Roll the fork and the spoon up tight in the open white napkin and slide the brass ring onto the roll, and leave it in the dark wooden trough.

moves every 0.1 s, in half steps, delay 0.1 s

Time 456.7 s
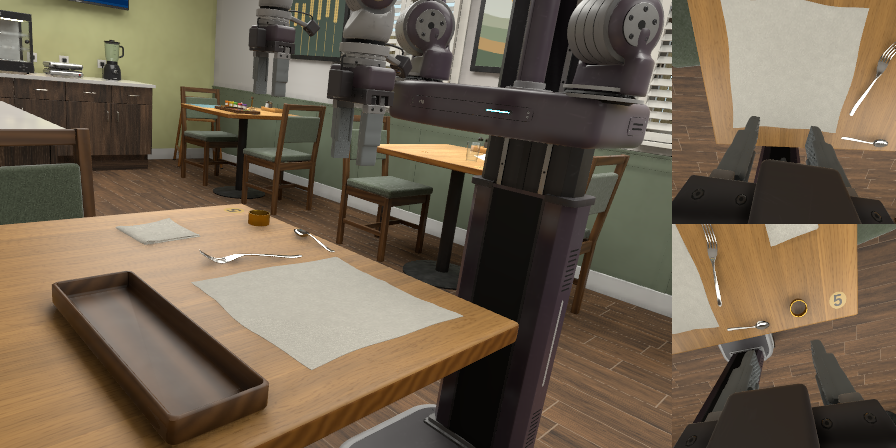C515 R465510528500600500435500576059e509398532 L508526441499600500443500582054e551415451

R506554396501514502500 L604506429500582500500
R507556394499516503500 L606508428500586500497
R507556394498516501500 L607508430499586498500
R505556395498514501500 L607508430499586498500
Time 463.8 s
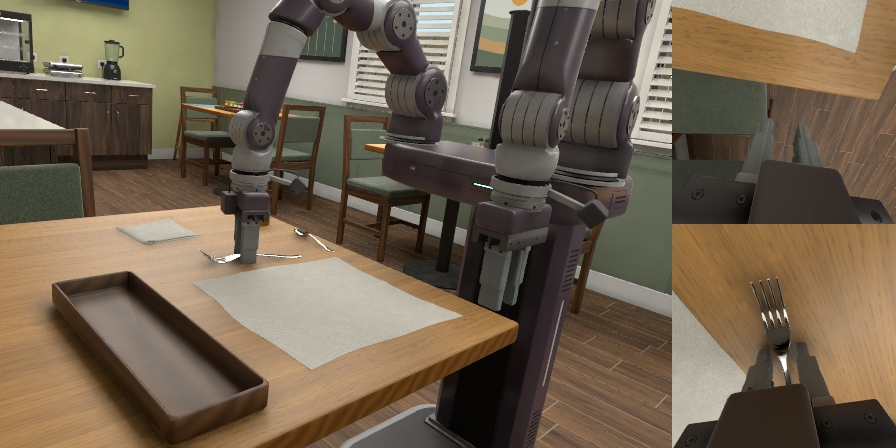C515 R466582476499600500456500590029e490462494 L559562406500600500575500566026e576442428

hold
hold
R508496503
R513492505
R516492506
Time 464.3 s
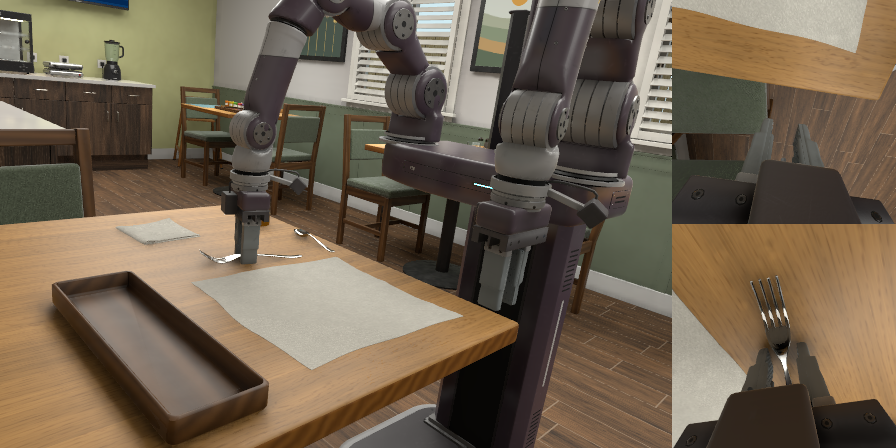C515 R467582476499600500456500590029e490461494 L559562406500600500575500566026e577442428

R514492507
R509494505
hold
hold
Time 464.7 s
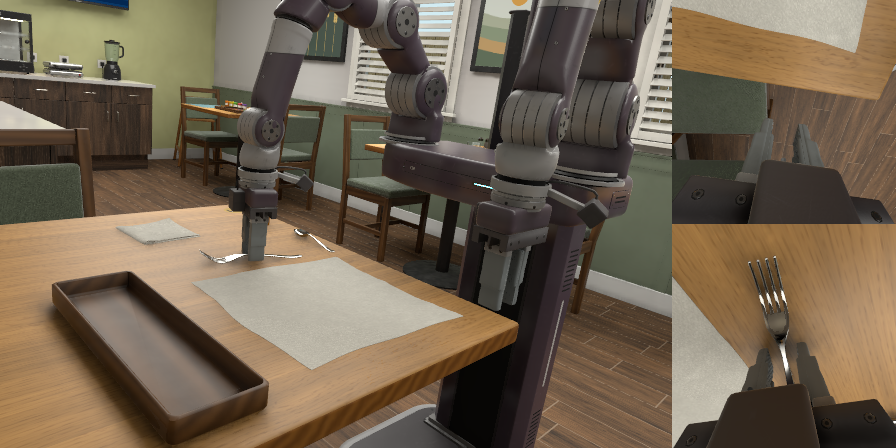C515 R470580477499600500456500590029e492459495 L559562406500600500575500566026e577442428

hold
R501504502
R501508502
R501510502
R503510501
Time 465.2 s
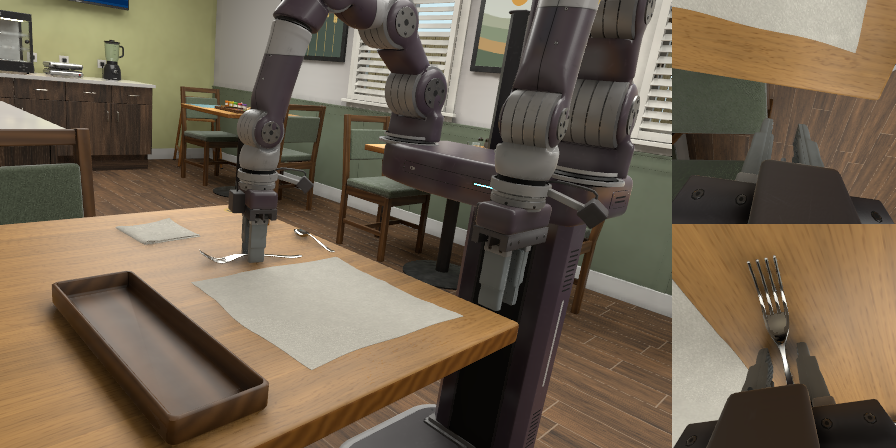C515 R469582477499600500456500590029e491460495 L559562406500600500575500566026e577442428

R501498502
R501498502
hold
hold
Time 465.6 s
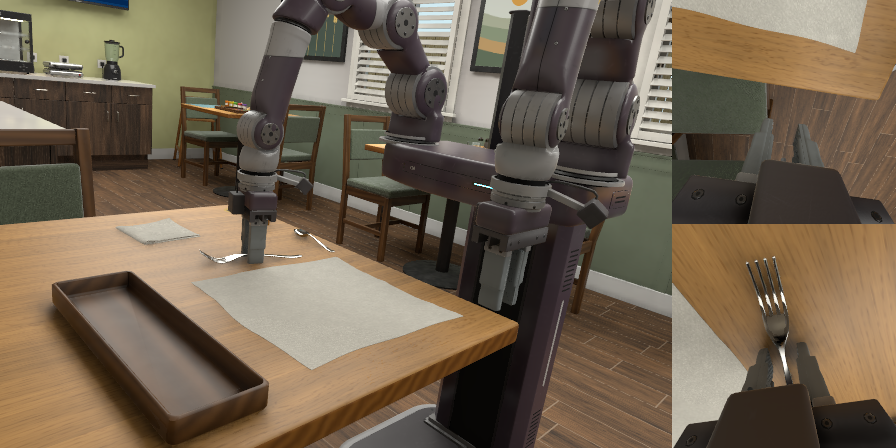C515 R469582477499600500456500590029e491460495 L559562406500600500575500566026e576442428

hold
hold
R503498501499500498485
R503496501499500498471
hold
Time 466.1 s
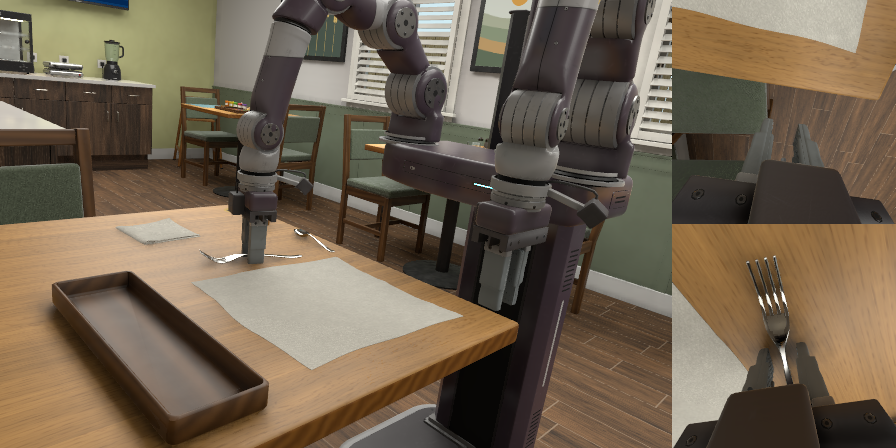C515 R469582477500600500456500590029e491460495 L559562406500600500575500566026e577442428

R500498500
hold
hold
hold
R501484502
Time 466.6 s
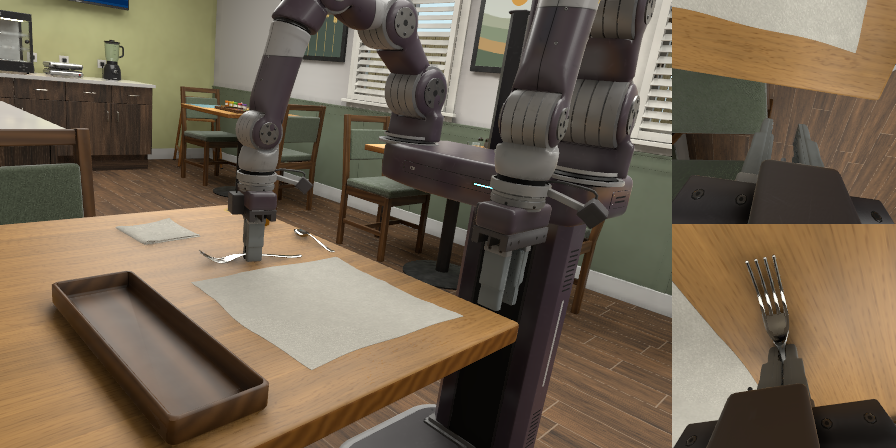C515 R469582477500600500456500590006e491460495 L559562406500600500575500566026e577442428

R504470500500496500500
R517458488500478500500
R532452474500458500500
R548460461500436500500
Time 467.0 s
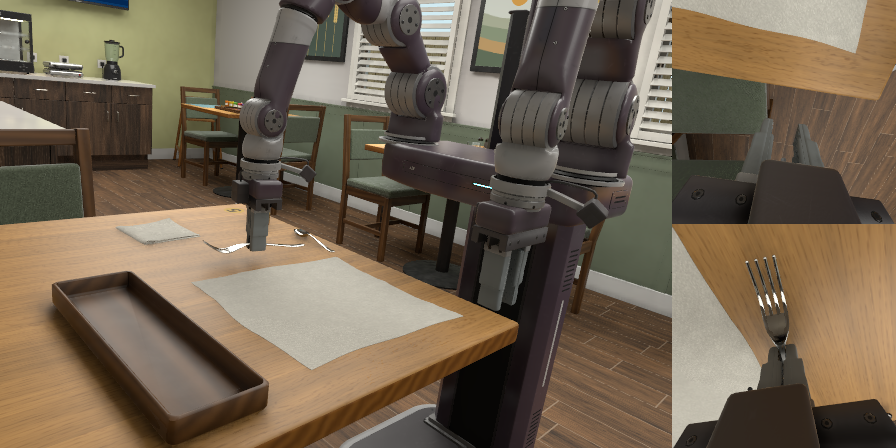C515 R472575475500600500446500584006e494456495 L559562406500600500575500566026e577442428

R561472451500418500500
R566480446499410498500
R566488446499410498500
R566496446499410498500
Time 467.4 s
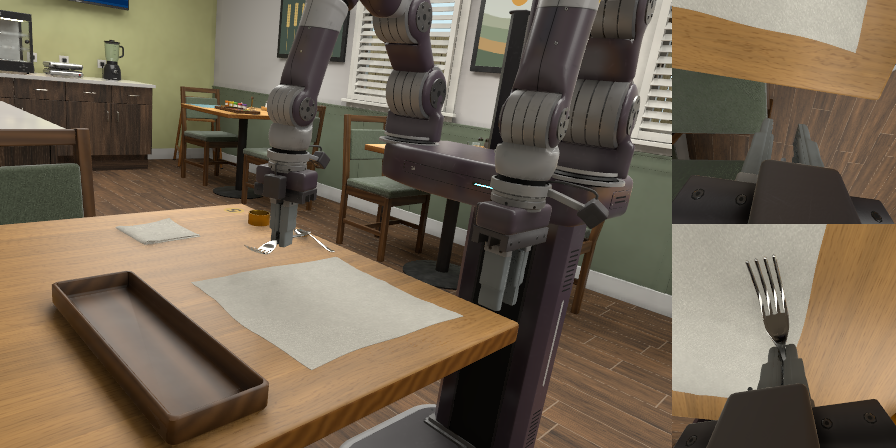C515 R485569464500600500407499536006e505450490 L559562406500600500575500566026e576442428

R568502445499410498500
R568508445498410496500
R566514446498410496500
R558524454499420498500
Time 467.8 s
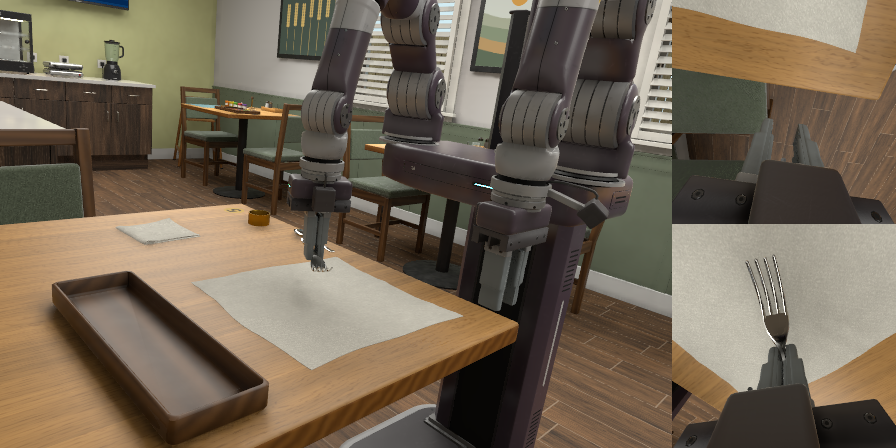C515 R500570452500600501405500468006e514451483 L559562406500600500575500566026e576442428

R547532463497438499500
R528538479497462499500
R510538493
R503526501
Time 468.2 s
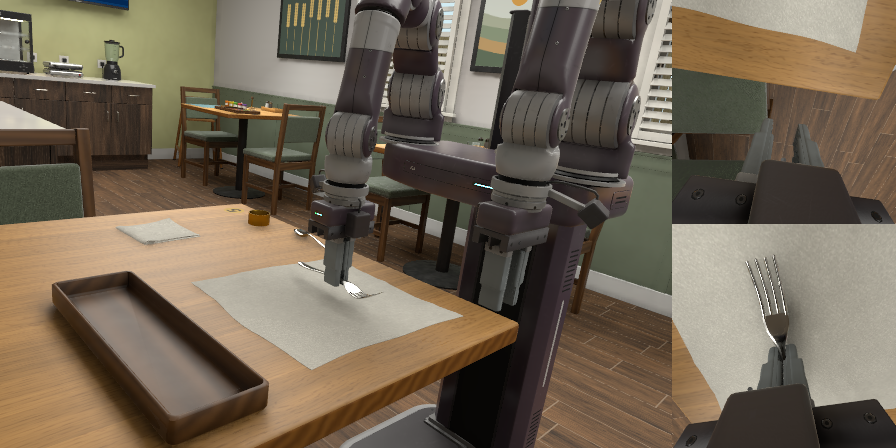C515 R508578445500600501425501434006e520458475 L559562406500600500575500566026e576442428

R501512502498498501510
R501504502500498500508
hold
hold
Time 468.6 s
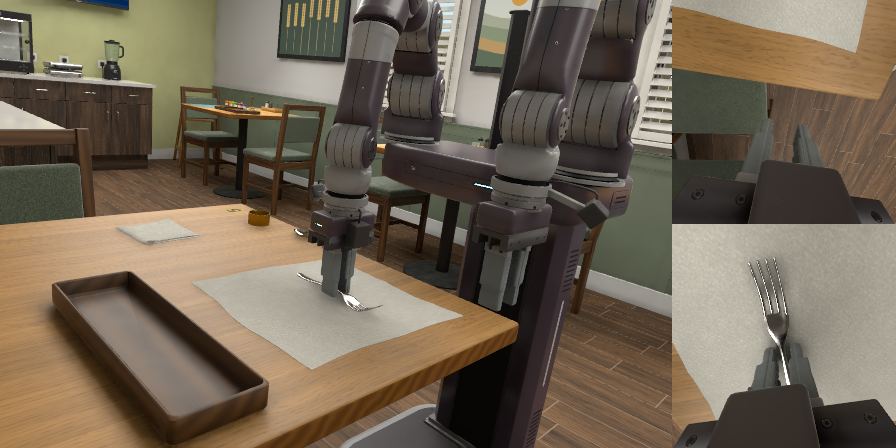C515 R509581445500600500426500433016e519461474 L559562406500600500575500566026e577442428

hold
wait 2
R501484502
R500470504500504500503
R497460517500520500500
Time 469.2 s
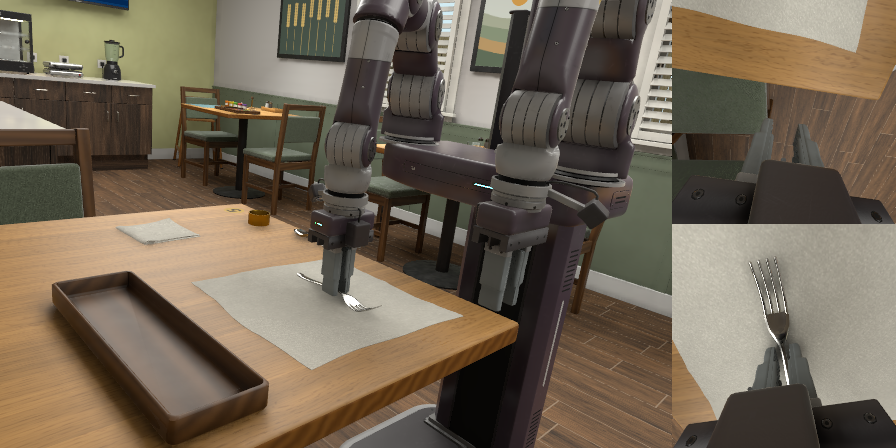C515 R508579445500600500425501433014e519460474 L559562406500600500575500566026e577442428

R494458531500540500504
R492468550500564500500
R488480565500584500506
R486488570503592501500
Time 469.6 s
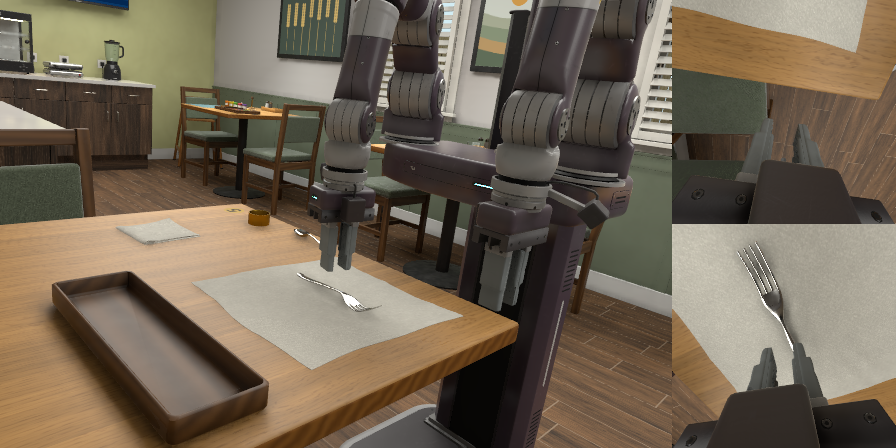C515 R507571451500600500409500459021e519452480 L559562406500600500575500566026e576442428

R487490569503592501506
R488492571503592501500
R488492571500592500504
R488496571500592500500
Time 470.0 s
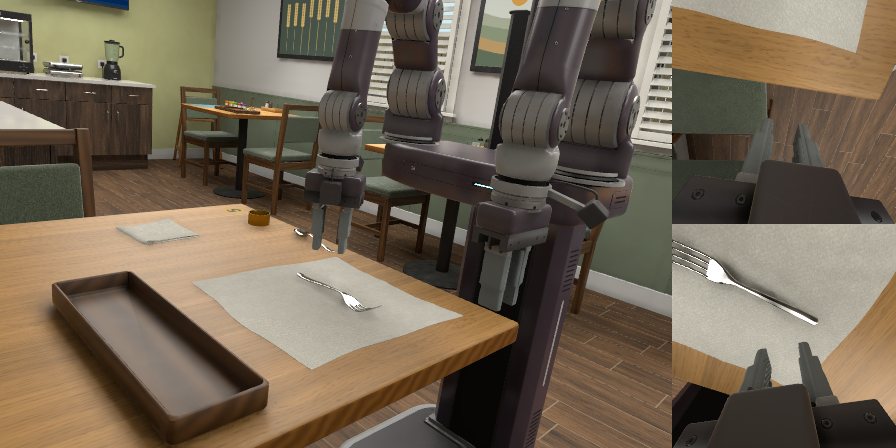C515 R504569466500600500404500528033e516447488 L559562406500600500575500566026e576442428

R487498569503592501500
R487502569503592501500
R487504569503592501500
R487506569502592499500
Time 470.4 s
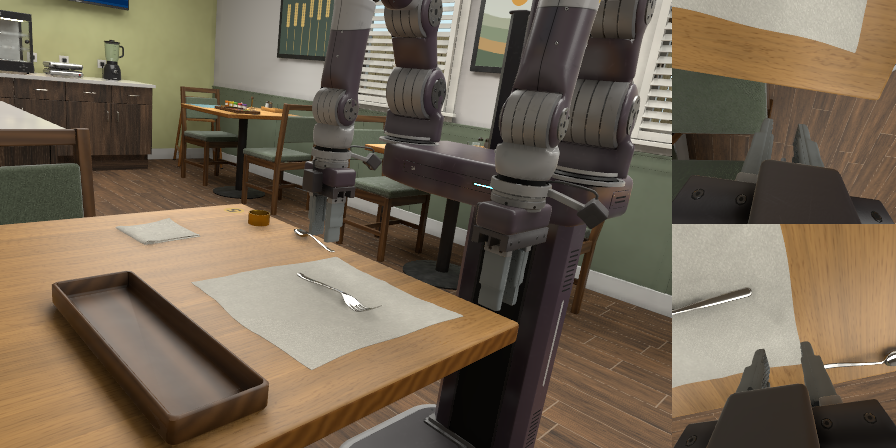C515 R501569482500600500446501584037e512444496 L559562406500600500575500566026e576442428

R487508569500592500503
R489512568503590501500
R489514568503590501500
R489518568501590502500
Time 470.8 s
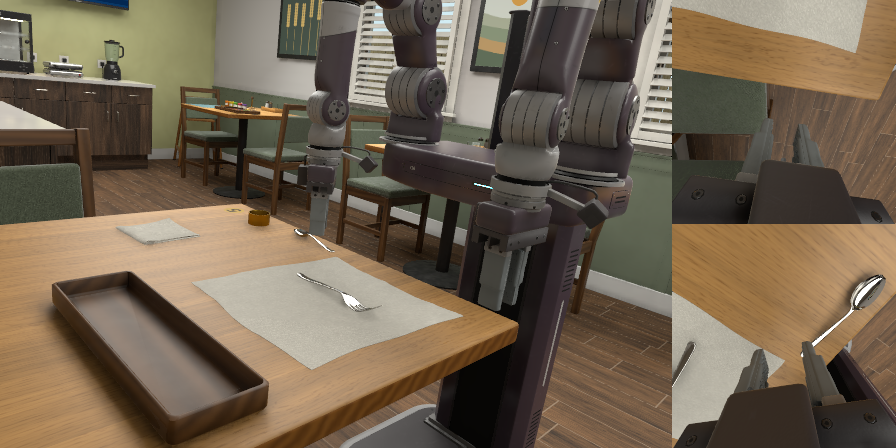C515 R498571497501600500514500599040e505445504 L559562406500600500575500566026e576442428

R491518568501586502500
R493514553503568501500
R495508533503544501500
R498504516502522499500
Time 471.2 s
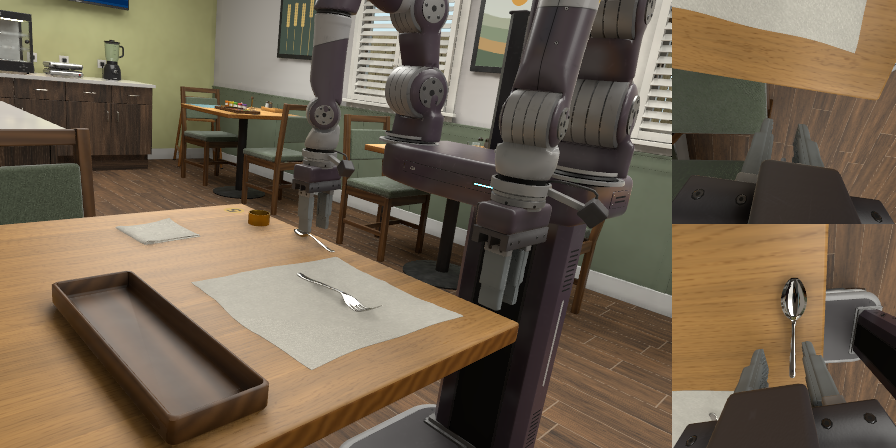C515 R495574511501600500570500572040e503448515 L559562406500600500575500566026e576442428

R501502506500506500500
hold
hold
R502500499500500500491
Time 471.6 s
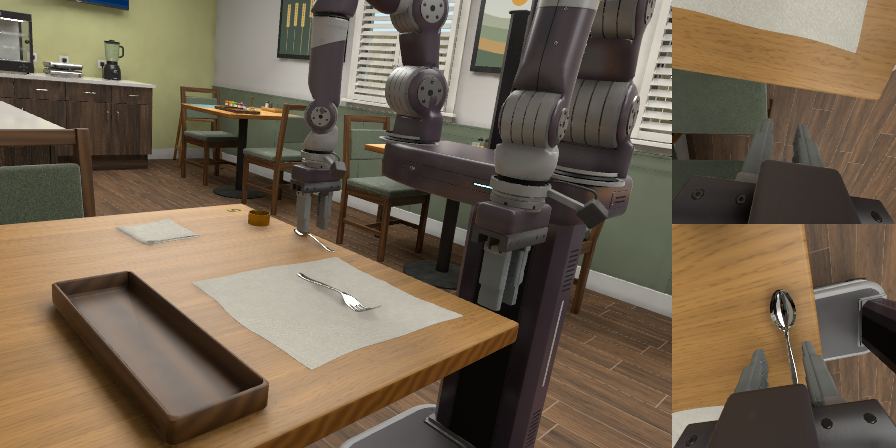C515 R495575513501600500577500564040e503448517 L559562406500600500575500566026e576442428

R503504501
R502506504500502500495
R502508505
R504508505501502502500
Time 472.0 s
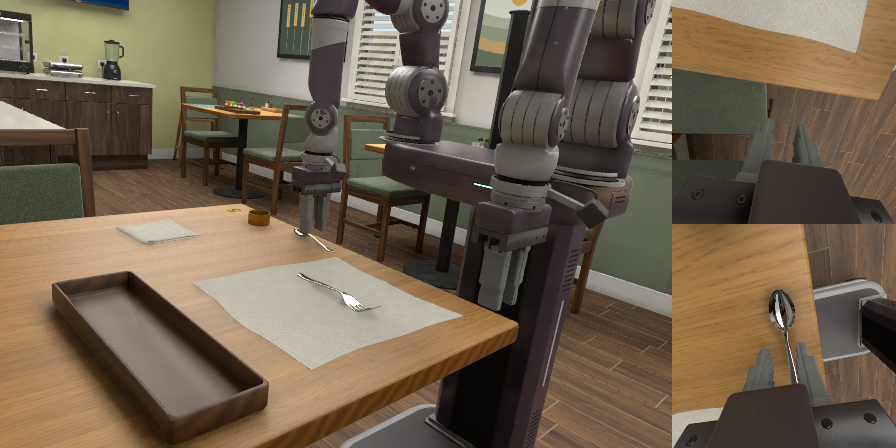C515 R495576513501600500577499564028e503449517 L559562406500600500575500566026e576442428

R503508503
R503510503500502500500
R503510503
R502508504500502500500
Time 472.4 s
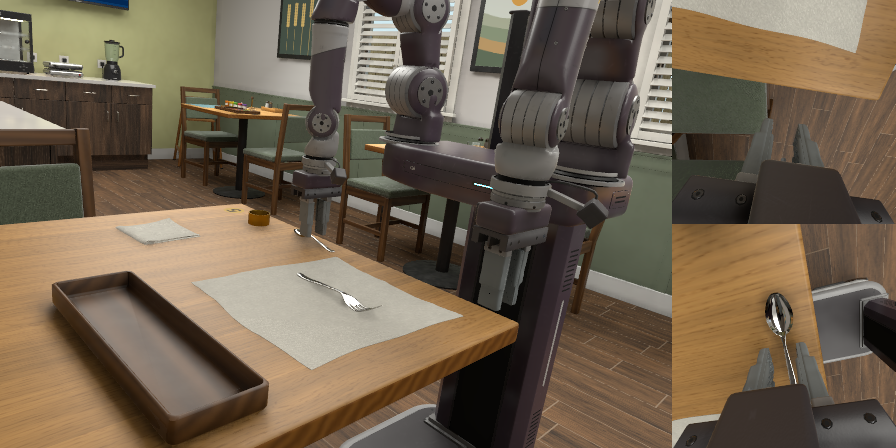C515 R495578513500600500578499563028e503452517 L559562406500600500575500566026e576442428

R501508502
R503510501
R501510502
R501510502
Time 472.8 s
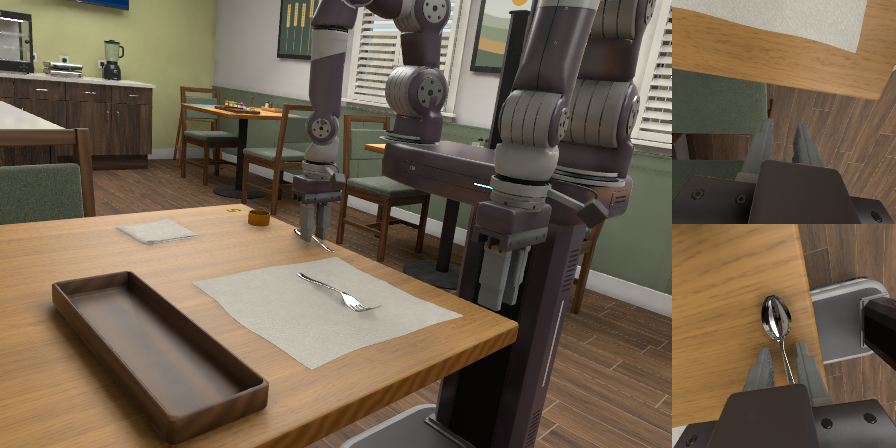C515 R495581514501600500578499562028e503454517 L559562406500600500575500566026e576442428

R501508502
R503508501
R503498501
hold
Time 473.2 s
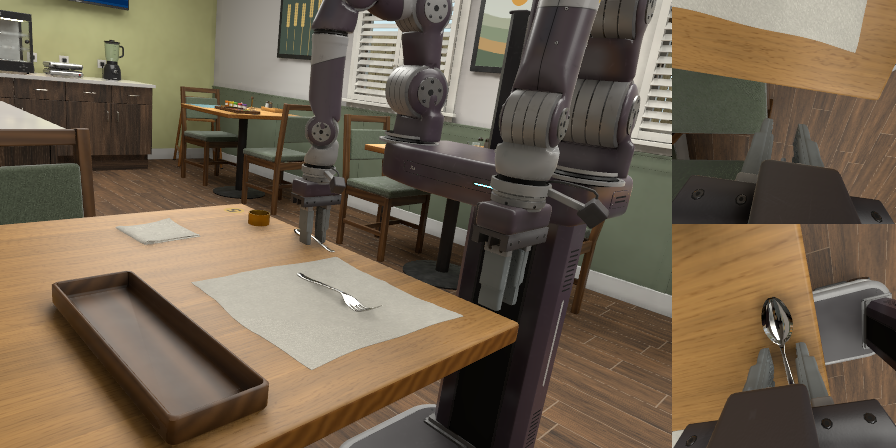C515 R495582514500600500578500562027e503456517 L559562406500600500575500566026e576442428

hold
hold
hold
hold
R501498502500500500486
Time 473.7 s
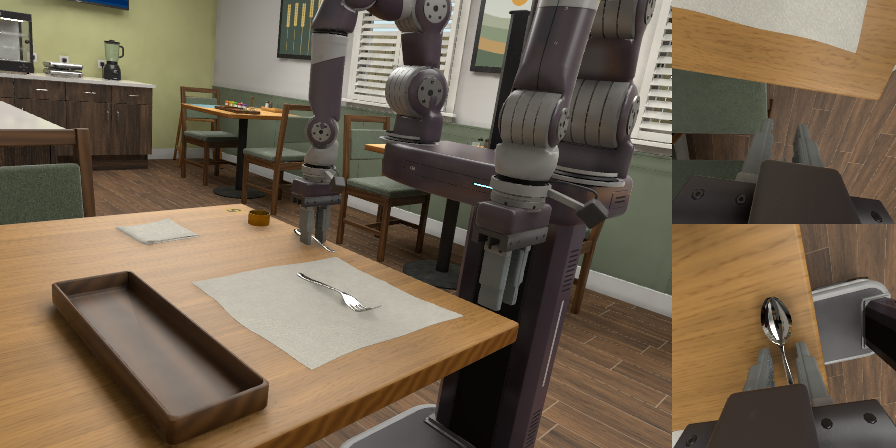C515 R496582514501600500578499562028e503456517 L559562406500600500575500566026e576442428

R501498502500500500472
hold
hold
hold
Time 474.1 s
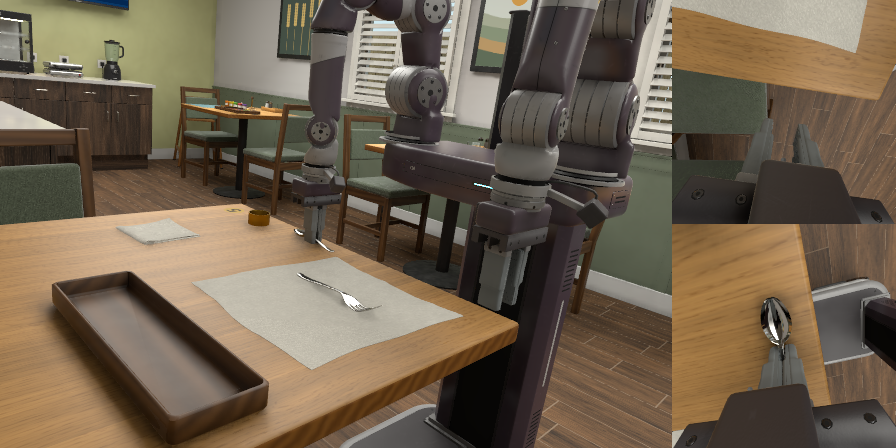C515 R495582514501600500578499562005e503455517 L559562406500600500575500566026e576442428

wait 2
R502484499
R503468497499496498500
R506462489502478495500
R510462478504462489500
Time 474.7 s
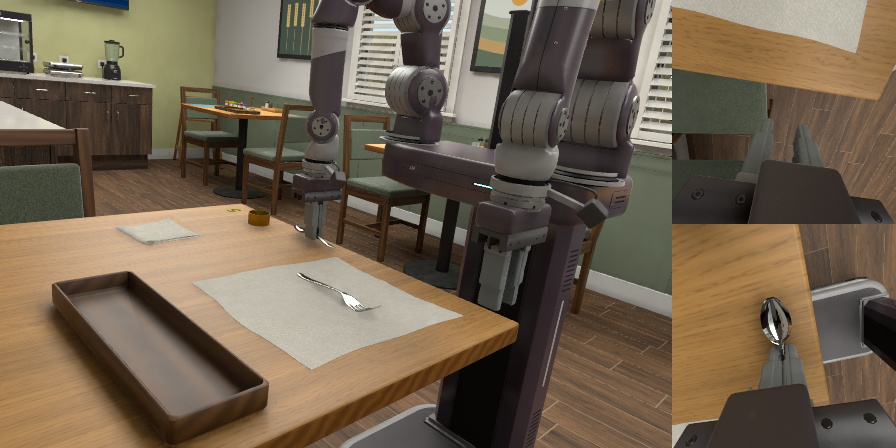C515 R496579513501600500578499563005e503452517 L559562406500600500575500566026e576442428

R510470469504452485500
R512482464503442483500
R516488462503436483500
R516488458503428483500
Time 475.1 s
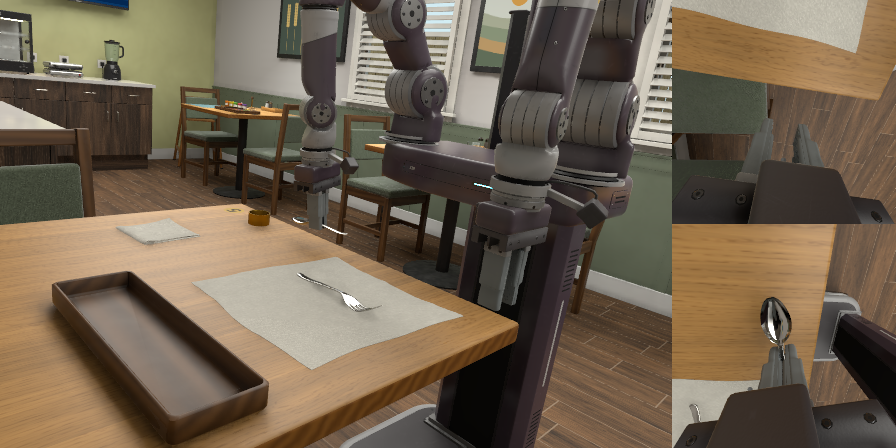C515 R498572507510599505550490586005e495446506 L559562406500600500575500566026e576442428

R514486448498416486500
R515486441492408488500
R516490438491406489500
R516494438489406490500
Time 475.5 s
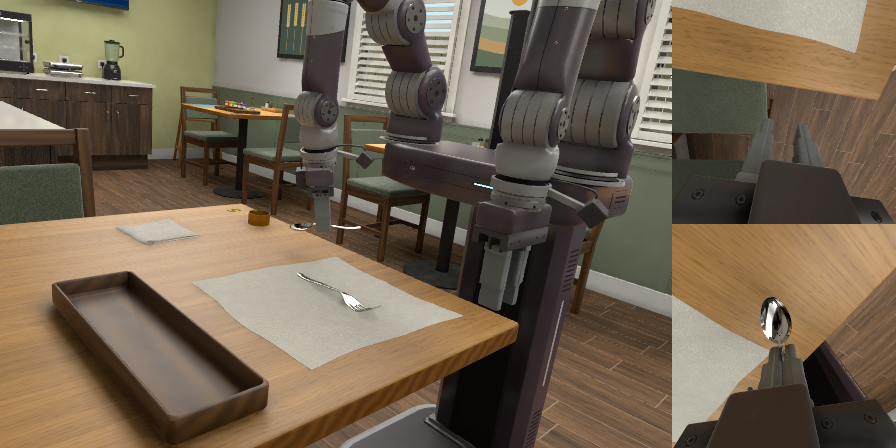C515 R501570495514598513489488599005e502445496 L559562406500600500575500566026e577442428

R515496436489406490500
R515498436490406487500
R515500436490406487500
R513504437488406488500
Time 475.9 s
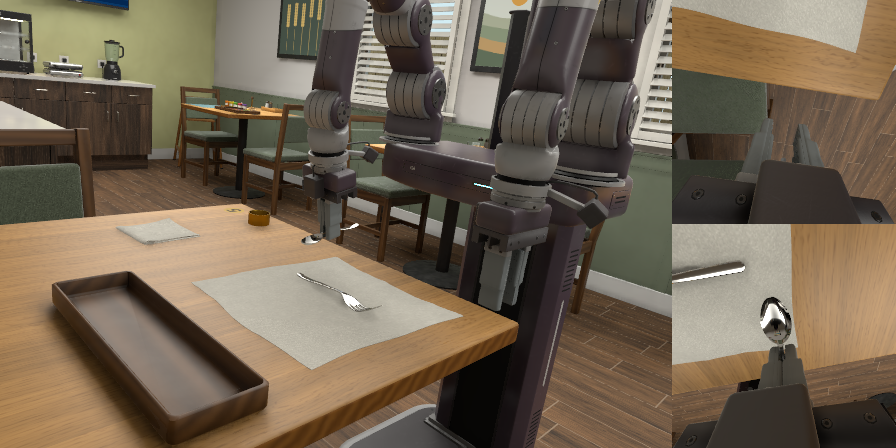C515 R505569481511598516425498566005e509446488 L559562406500600500575500566026e576442428

R513508437487406491500
R514510434482406495500
R513512433479406496500
R513514437478410499500
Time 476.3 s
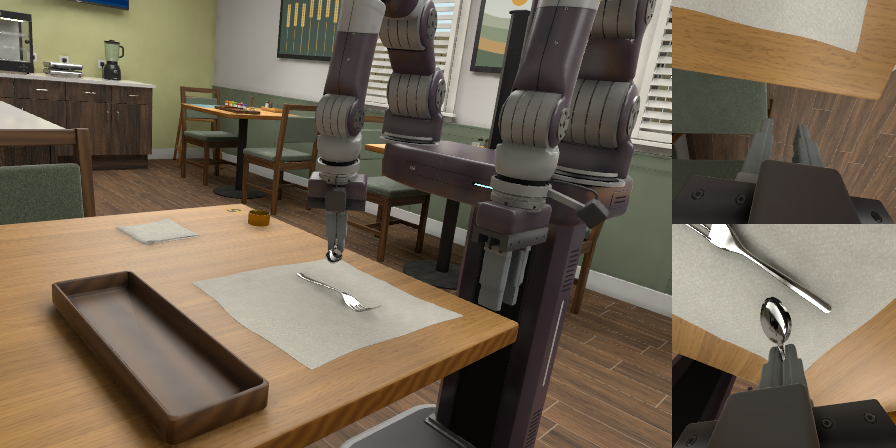C515 R508570466506599514400507499005e515449481 L559562406500600500575500566026e576442428

R511520442479418503500
R507528457484438503500
R505536476490466502500
R503534492494486501500
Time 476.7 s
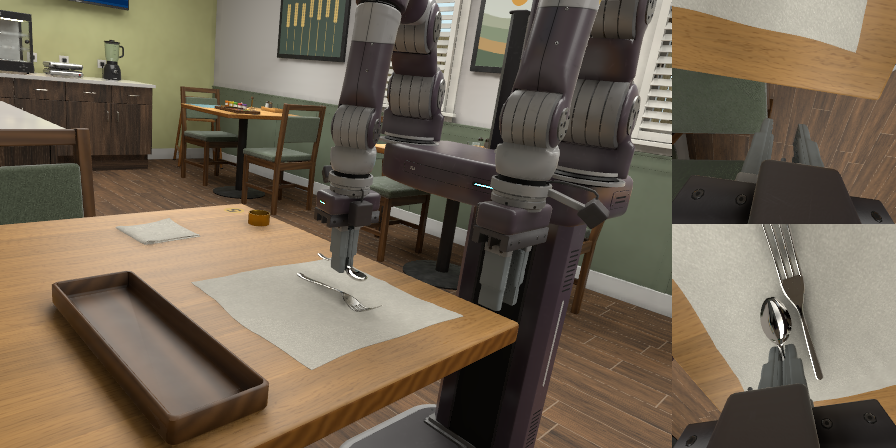C515 R510575454501600502419502441005e519453476 L559562406500600500575500566026e577442428

R500522500
R499508503498502501510
R499502503500502500509
R501500502500500500500
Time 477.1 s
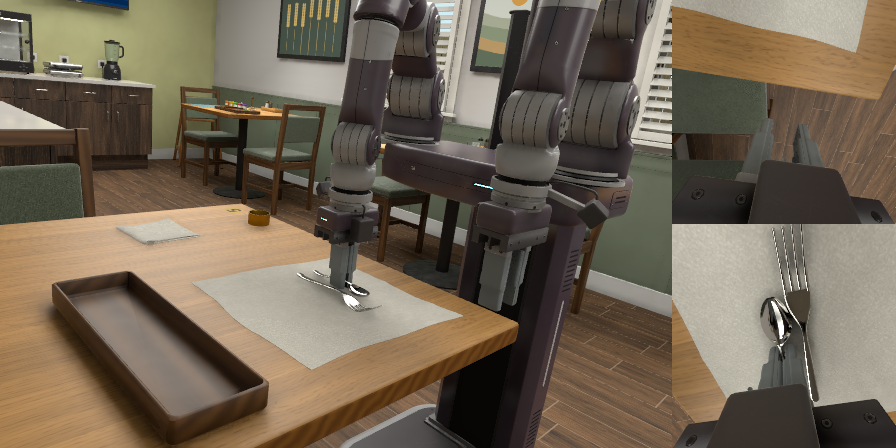C515 R511581452500600500423500437006e519457473 L559562406500600500575500566026e577442428

hold
hold
hold
R501484502 L497500519
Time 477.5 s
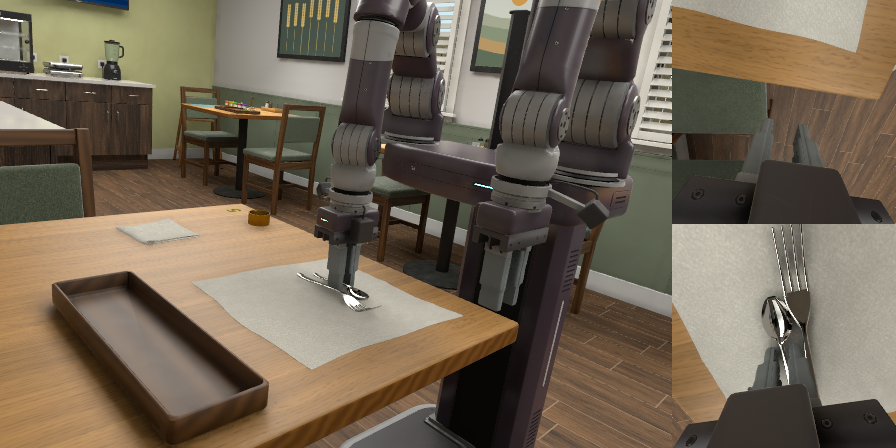C515 R511581452500600500423500436014e519457473 L559562406500600500575500566026e576442428

R501470506500500500507 L491502539
R503460525 L485508564
R504458549500498500505 L481512583
R507472574 L479518595
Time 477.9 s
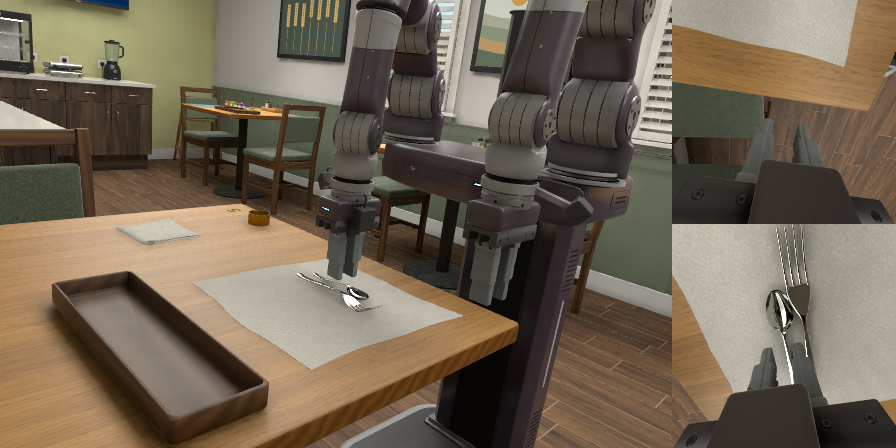C515 R511575454500600500423500436021e519452477 L557564414500600500575500566026e574441432

R511490592500498500500 L478524598500500500500
R510504601 L477528596
R511512598500496500500 L478532591
R510520576 L485536573
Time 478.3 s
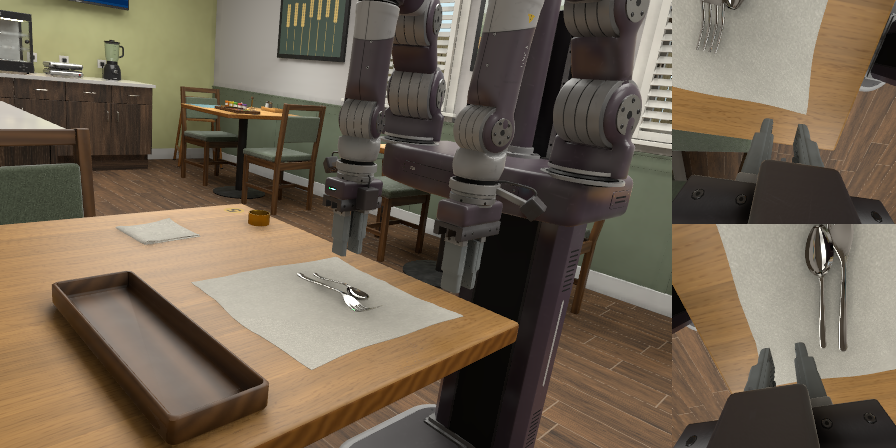C515 R513572473500600499424499435026e518446484 L552569434500600500575500567026e564444442

R507526554 L490536551
R504524529 L494526525500500500500
R504516509 L497514508
R503508501e499508492 L500506500e528510509
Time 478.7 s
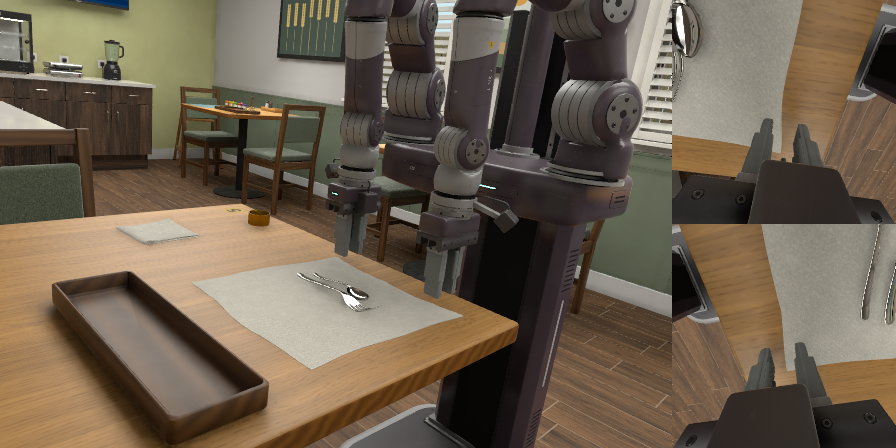C515 R514578486500600499425499434026e513451484 L549577446500600500575500566026e556451448

Re498504496 Le527506507
hold
hold
hold
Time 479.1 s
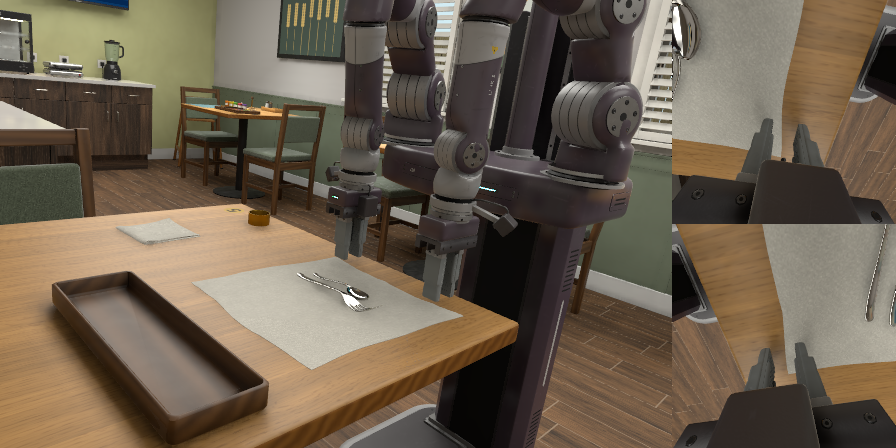C515 R514579486500600499425499434026e512452483 L549578446500600500575500566026e559452449

hold
B504500500
B515500500
B526500500
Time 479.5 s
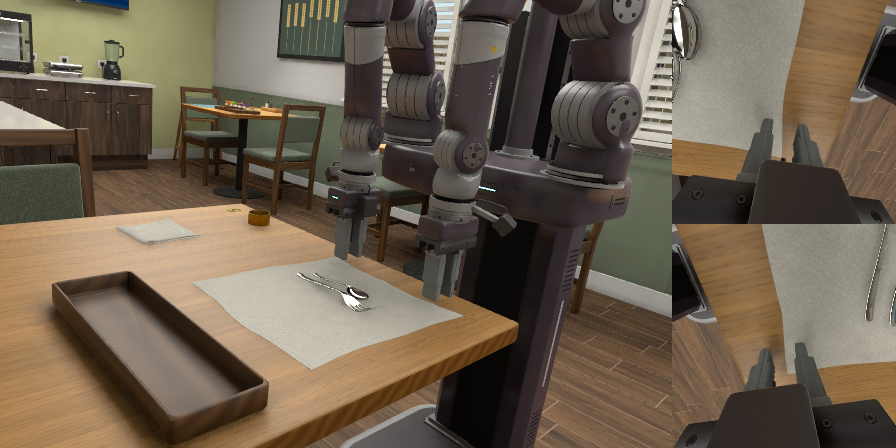C515 R514579486500600499425499434026e512452483 L549578446500600500575500566026e559452449

B527500500
B518500500
hold
hold
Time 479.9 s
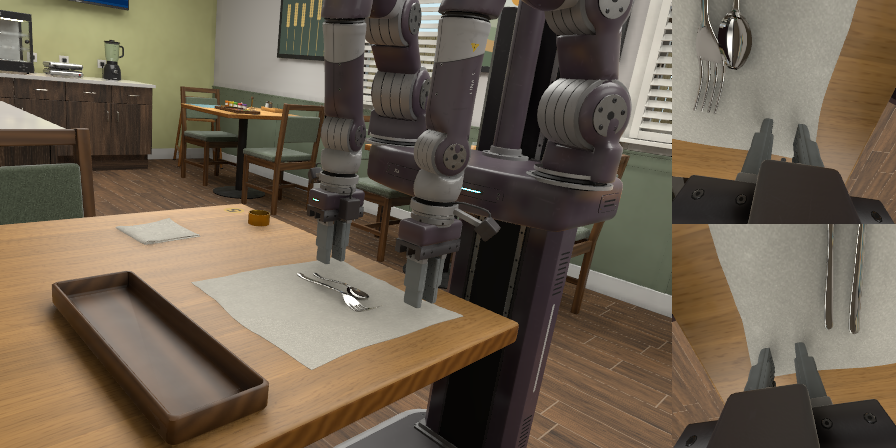C515 R505579478500600500425500434026e504452476 L540579438500600501575499566026e551452442

hold
hold
hold
hold
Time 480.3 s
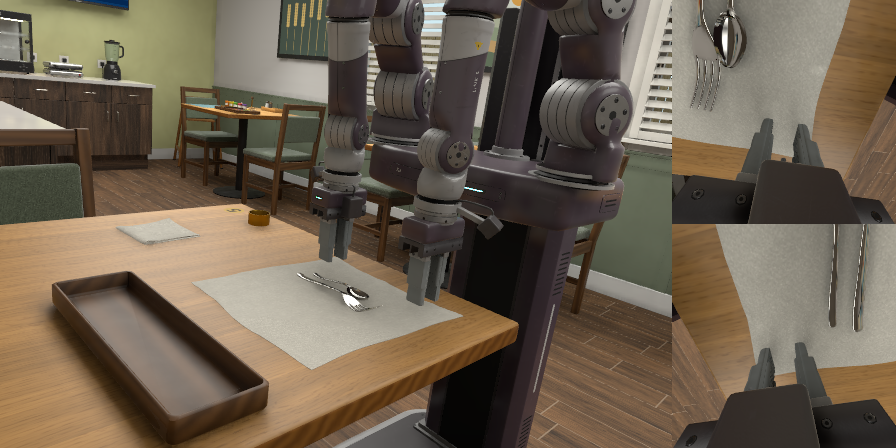C515 R506579479500600499425499434026e504452476 L541578440500600500575500566026e552452443

L501498502
hold
hold
hold
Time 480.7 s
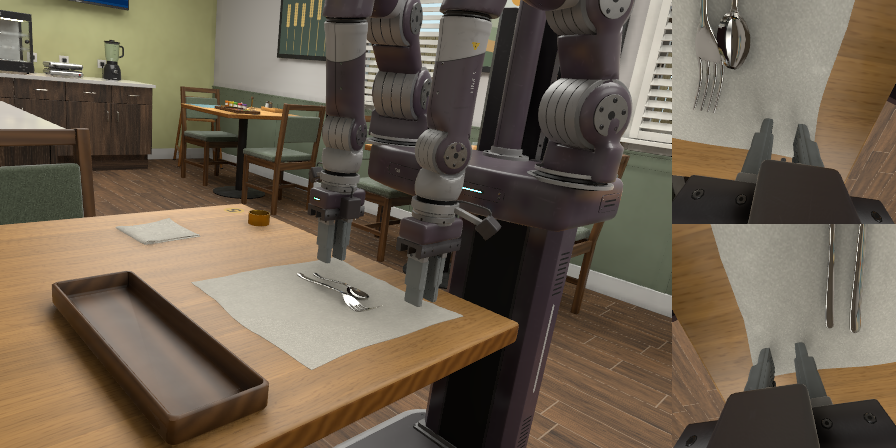C515 R506579479500600499425499434026e504452476 L541578439500600500575500566026e551452442

R511502506 L508502507
R527508512 L521508517
R525510513 L521510517
R512510508 L510510508
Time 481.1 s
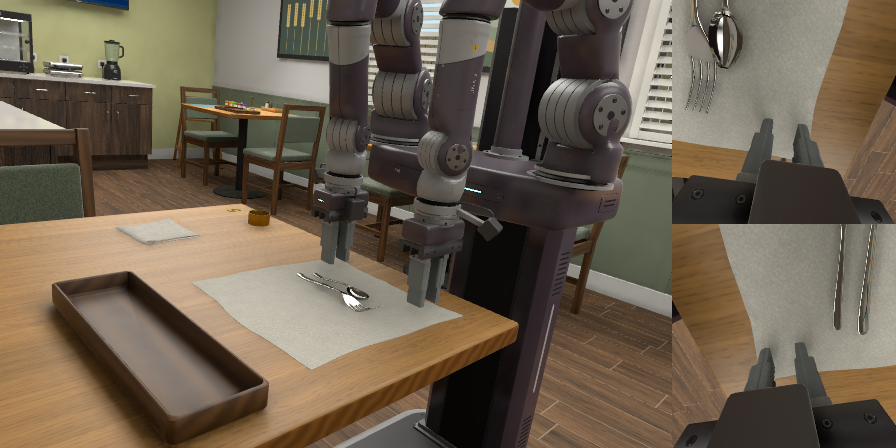C515 R509580480500600500425500434026e506453474 L543579441500600500575500567026e551453443

R503508503 L503508501
R500504500 L500506500
R500504500 L501504502
R503504501 L503504501
